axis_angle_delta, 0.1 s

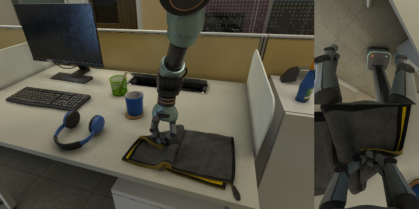R 176 -582 787, -3 14 -99, 77 63 7, 0, tips 0 -8 146, 12 5 147, -12 6 147. L 544 237 902, 0 0 -100, 0 -100 0, 126, tips 0 75 145, 12 -74 147, -12 -74 147. Camera -318 -329 1272, 77 -37 -52, -45 -89 -3

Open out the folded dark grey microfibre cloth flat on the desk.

right position: 1.3 0.0 1.6; rotation: 0.60 0.80 0.06 4.7; gripper: 0.0; thumb: 0.0 1.9 -1.0; index: 0.0 -1.5 -0.7; middle: 0.0 -1.5 -0.7
left position: 0.0 0.0 0.0; rotation: -0.76 -0.65 0.08 0.1
